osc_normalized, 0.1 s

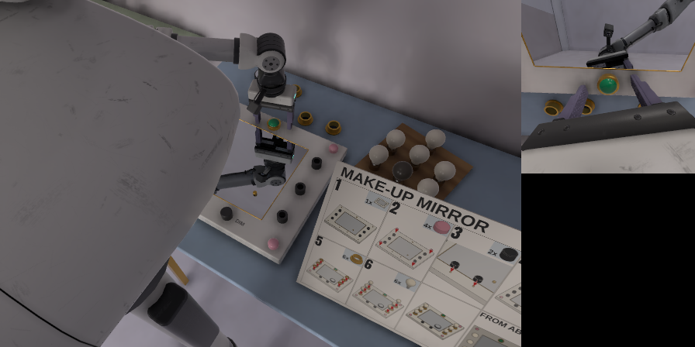R 648 37 49, 1 0 -100, -26 97 -1, 78. Base. Camera 96 -313 787, 44 33 -83, 53 -85 -6

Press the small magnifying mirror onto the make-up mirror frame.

[0.021, 0.017, 0.060, 0.005, -0.008, 0.026, -0.41, 0.000, 0.000, 0.000]
